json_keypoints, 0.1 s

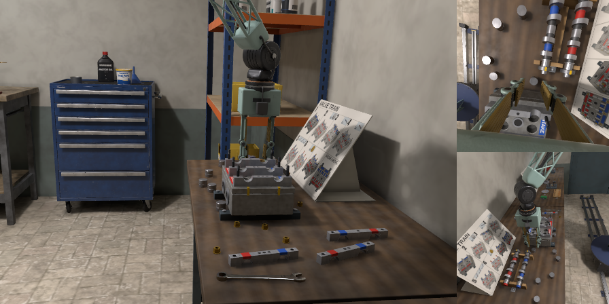R 530 -792 85, 0 1 -100, 0 -100 -1, 48. Base. Camera -716 -543 427, 96 -13 -23, -12 -99 3
{"arm": {"points": [530.4, -793.4, 205.4, 529.9, -758.1, 85.7, 530.1, -826.3, 85.0]}, "base": [0.0, 0.0, 0.000]}

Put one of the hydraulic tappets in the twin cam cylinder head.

{"arm": {"points": [530.2, -794.3, 198.4, 530.0, -760.3, 78.4, 530.2, -828.5, 78.4]}, "base": [0.0, -0.1, 0.000]}
